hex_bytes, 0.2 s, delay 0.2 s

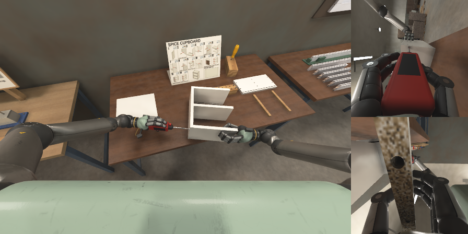R 252 623 303, -99 1 12, -12 0 -99, 9, tips 0 -14 144, 23 13 145, 0 13 145, -23 14 146. L -63 622 342, 99 1 -11, -2 100 -3, 35, tips 0 25 144, 23 -28 147, 0 -28 147, -23 12 137. Base. Head 0 57. Camera 737, 0 84 54, 100 0 0

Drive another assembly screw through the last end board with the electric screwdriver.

7FE8067FF7F98007ECFFF80080080080080080080080080080080080080180180E800800800D65800800800800800800800800800800800800800800800800800
